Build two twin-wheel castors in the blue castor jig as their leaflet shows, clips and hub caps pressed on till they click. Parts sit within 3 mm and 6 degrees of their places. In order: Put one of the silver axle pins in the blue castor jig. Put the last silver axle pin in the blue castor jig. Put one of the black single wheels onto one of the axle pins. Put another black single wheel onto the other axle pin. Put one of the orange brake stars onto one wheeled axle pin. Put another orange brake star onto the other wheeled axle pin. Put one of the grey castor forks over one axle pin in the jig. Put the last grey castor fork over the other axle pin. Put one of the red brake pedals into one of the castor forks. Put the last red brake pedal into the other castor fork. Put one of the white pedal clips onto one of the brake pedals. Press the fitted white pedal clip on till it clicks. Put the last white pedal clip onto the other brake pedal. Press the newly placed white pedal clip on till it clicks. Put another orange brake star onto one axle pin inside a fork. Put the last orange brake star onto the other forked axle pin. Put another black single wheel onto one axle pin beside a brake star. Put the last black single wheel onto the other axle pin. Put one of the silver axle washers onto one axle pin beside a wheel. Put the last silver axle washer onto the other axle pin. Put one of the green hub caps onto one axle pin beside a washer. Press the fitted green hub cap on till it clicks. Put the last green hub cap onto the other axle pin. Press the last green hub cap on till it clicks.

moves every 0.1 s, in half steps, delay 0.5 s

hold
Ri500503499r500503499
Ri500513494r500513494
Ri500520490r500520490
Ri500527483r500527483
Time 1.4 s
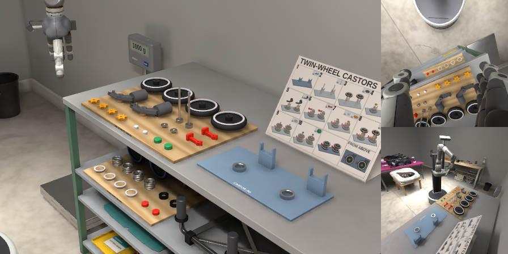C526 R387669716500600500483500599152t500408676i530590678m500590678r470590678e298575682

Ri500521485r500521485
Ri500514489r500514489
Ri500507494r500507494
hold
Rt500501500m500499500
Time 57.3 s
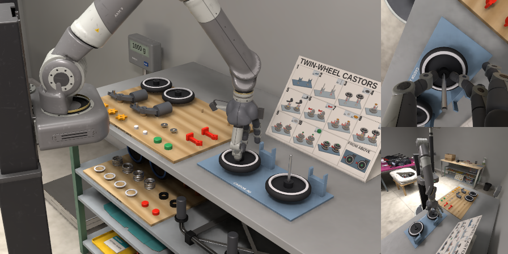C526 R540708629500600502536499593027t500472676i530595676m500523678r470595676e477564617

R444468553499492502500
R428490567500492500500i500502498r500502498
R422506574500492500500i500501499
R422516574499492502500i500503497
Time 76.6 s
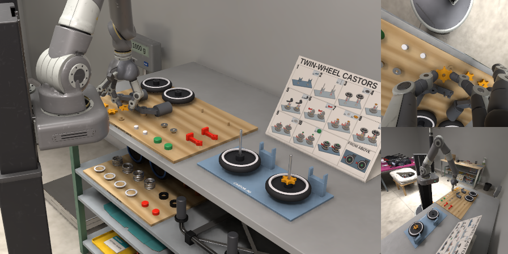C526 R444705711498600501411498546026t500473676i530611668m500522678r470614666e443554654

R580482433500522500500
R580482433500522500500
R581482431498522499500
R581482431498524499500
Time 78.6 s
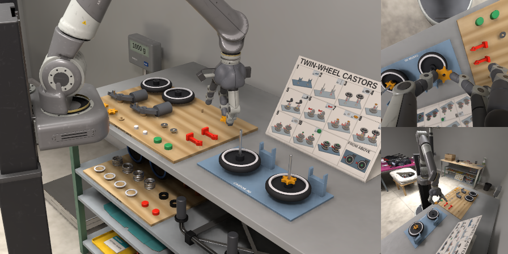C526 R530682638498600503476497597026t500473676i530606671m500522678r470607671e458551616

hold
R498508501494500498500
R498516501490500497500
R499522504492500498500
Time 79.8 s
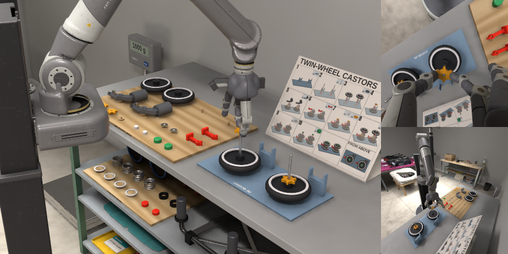C526 R540689629500600498486502599026t500473676i530606671m500522678r470607671e466555617

R498520499
R500508500
hold
hold
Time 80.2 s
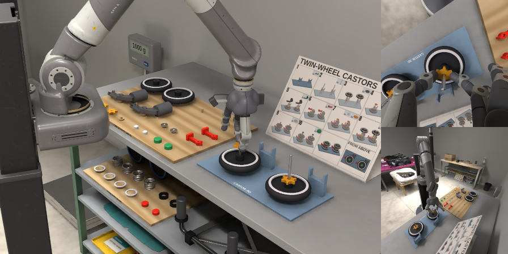C526 R540702629500600498486502599026t500473676i530606671m500522678r470607671e473561618

R500500500t500503499m500496499
R500498500t500501500m500499500
Rt500499500m500501500
R500494500t500498500m500502500
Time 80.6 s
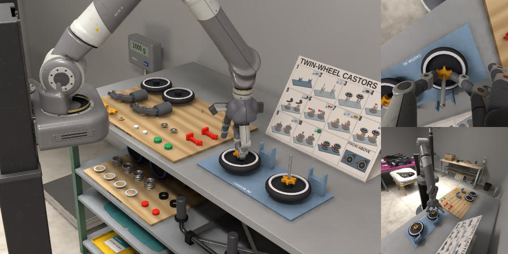C526 R540707629500600498486502599026t500473676i530606671m500522678r470607671e476563618

R500480500500498500500t500496500m500503500
R500460500502496501500t500495500m500504500
R500434500502492501500t500489500i500509494m500512500r500509494
R501414498503490503500t500488500i500513491m500514500r500513491
R497410503503490503500i500514490r500513490
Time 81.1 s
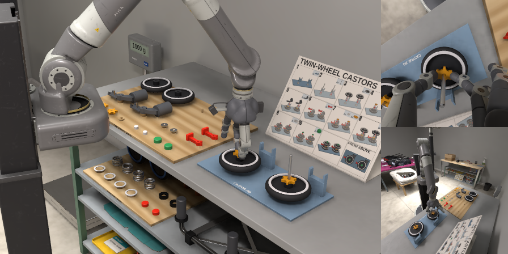C526 R540707629500600498486502599028t500472676i530606671m500523679r470607671e476563618

R493420511503492503500t500495499i500510492r500509492
R477444533503492503500i500507495r500506495
R460470557503490503500r500504496
R446492577503490503500i500502498r500502498
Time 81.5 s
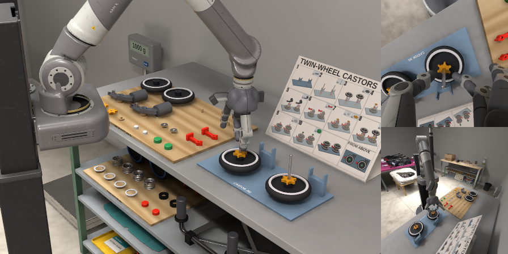C526 R540699629500600498483502599038t500467676i530608670m500529679r470608670e471559616

R440508585504490501500
R439518587504488501500
R440520585503488503500r500503497
R440522585503488503500r500503497
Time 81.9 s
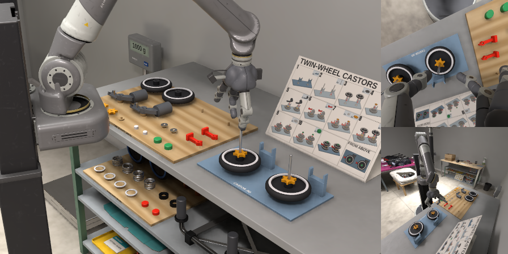C526 R536681634498600502475498597058t500458676i530623658m500539679r470624658e461553615

R437522586506488502500r500503497
R438522585506488502500r500503497
R440520585505488504500r500503497
R440522585505488504500r500503497
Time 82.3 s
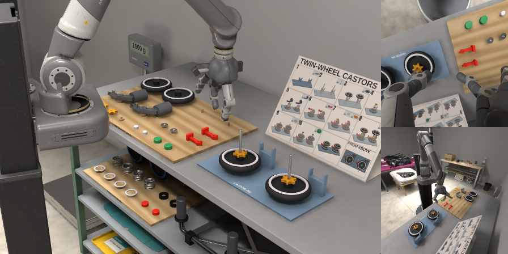C526 R523683652497600504467496594058t500458676i530624657m500540679r470620661e456550619

R440522585506488502500
R440520585506488502500r500505496
R440520585506488502500r500506495
R440522585506488502500r500505496e502512544
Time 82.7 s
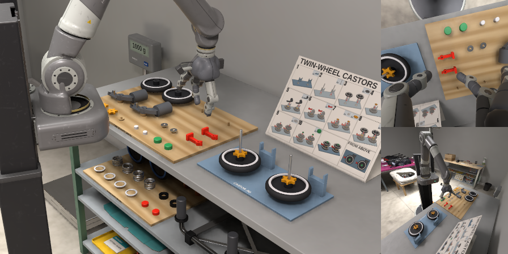C526 R511687669496600506459493591058t500458676i530624657m500540679r470618663e455550625

R440522585504488501500r500505496
R440520585504488501500r500505496
R440522583505490504500r500505496
R442522582506490502500
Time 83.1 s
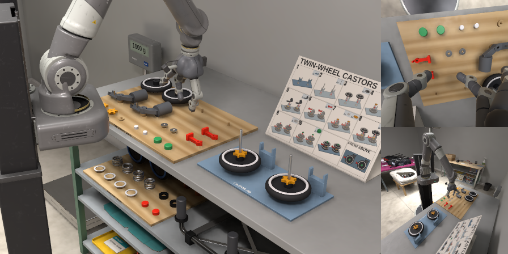C526 R498692688493599509452489587058t500458676i530624657m500540679r470616664e456552632

R447522573506490502500
R461522554504492501500
R477522533504494501500r500502498
R489514516
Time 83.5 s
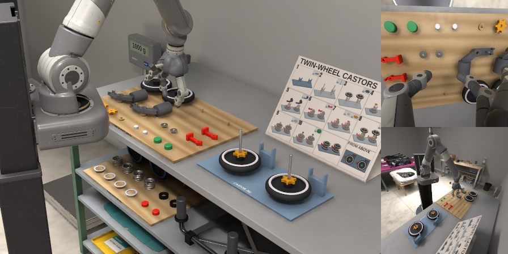C526 R483697710491599511443486581058t500458676i530624657m500540679r470622659e457555642

hold
Rr500503497
hold
hold
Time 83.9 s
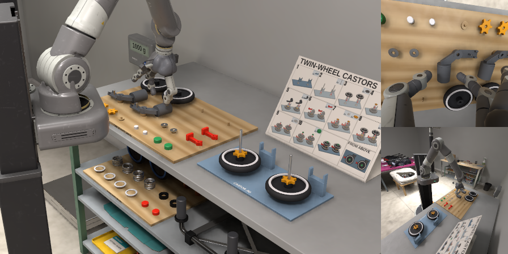C526 R473702723489599512439484577058t500458676i530624657m500540679r470623659e458560652

hold
R501516498
R502532501
R502546501
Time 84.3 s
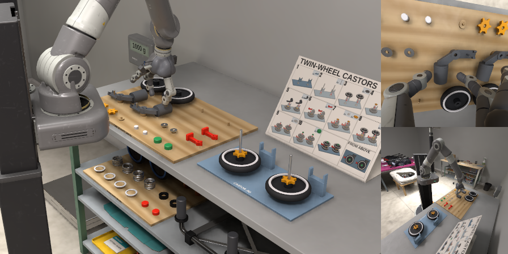C526 R472704725489598513438483576058t500458676i530624657m500540679r470623659e459562653

R500552500
R501542498
R500524500
R500510500
hold
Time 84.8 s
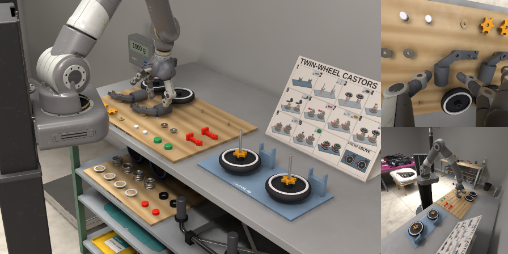C526 R472707725489598513438483576058t500458676i530624657m500540679r470623659e460564655

hold
hold
Rt500505500m500494499r500502498
hold
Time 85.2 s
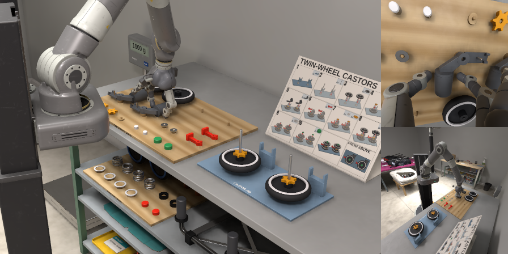C526 R472716725489598513438483576058t500458676i530624657m500540679r470623659e464569659

hold
Rt500505500m500495500
Rt500505500
Rm500496500
Rt500505500m500496500
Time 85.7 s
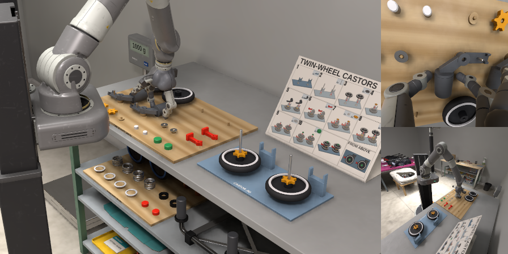C526 R472716725489598514438483576054t500460676i530624657m500537678r470622659e464569659

Rt500502499m500496499
Rt500507498i500496503m500489497r500500499
Rt500512497i500493505m500481494r500496503
R500492500t500513497i500492506m500480494r500493505
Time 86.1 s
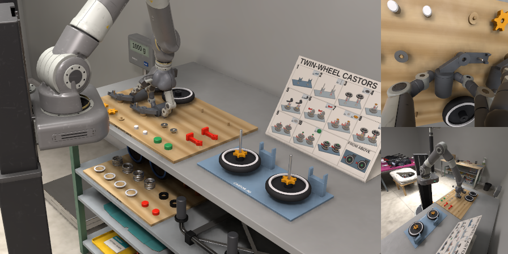C526 R472716725489598514438483576044t500465676i530624657m500532678r470621660e464569659

R500478500t500514496i500492506m500480494r500494505
R503456497i500493505r500496502
R506432491i500493505r500499501
R519420474i500493505r500498501
R540424453i500493504r500494504
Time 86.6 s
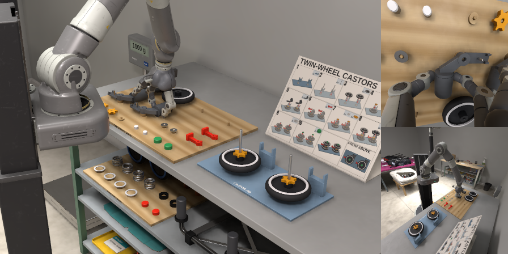C526 R472716725489598514438483576040t500466675i530621660m500529677r470617663e464569659

R555438436i500493504r500496503
R561454428i500493504r500496502
R567468423r500499500e497482449
R569476421i500495503r500501499
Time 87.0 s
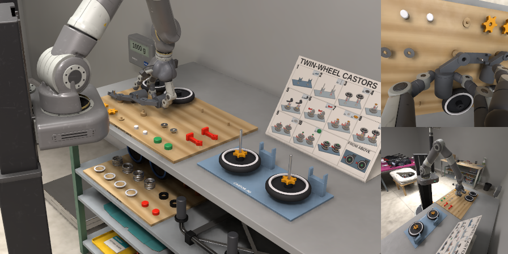C526 R473705724489598514438483576039t500467675i530611667m500529677r470610669e461563654

R570482419i500495503r500497501
R570486418i500495503
R570488418i500496502r500495502
R568490419r500495502
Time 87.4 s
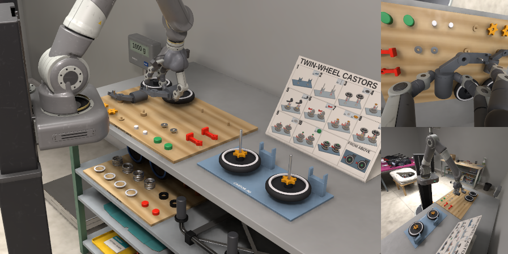C526 R485692709489598514438482576039t500467675i530602672m500529677r470604673e458555640

R570490419i500498501r500495502
R570490418
R570490418
R570490419
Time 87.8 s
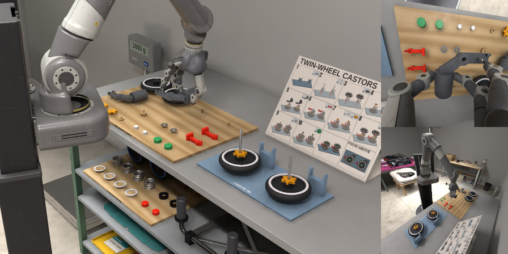C526 R501689691489598514438482576039t500467675i530597675m500529677r470601674e459553630

R570490418
R568490417
R568490419
R570490419
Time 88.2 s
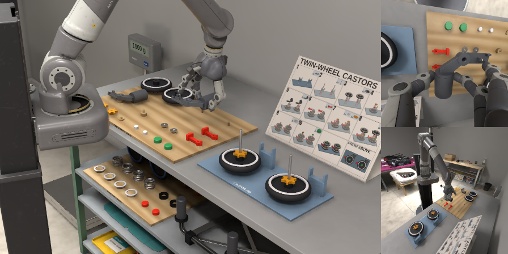C526 R516686673489598514438482576039t500467675i530595676m500529677r470596676e462553621

R570490418
R570490418
R568490419
R568490419
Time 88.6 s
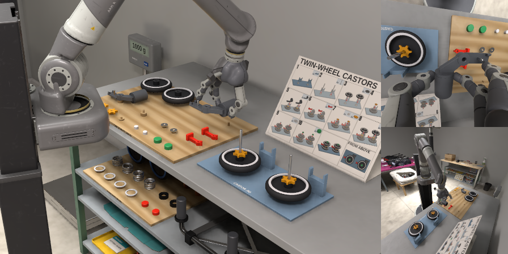C526 R531684655489598514438482576039t500467675i530594676m500529677r470596676e466556614

R570490419
R570490419
R570490419
R570490418
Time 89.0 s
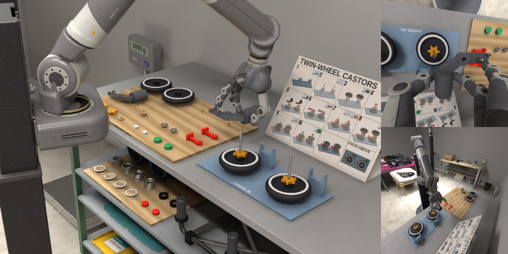C526 R546682637489598514438482576039t500467675i530594676m500529677r470596676e473560607

R568490419
R570490418
R567496421
R564506424
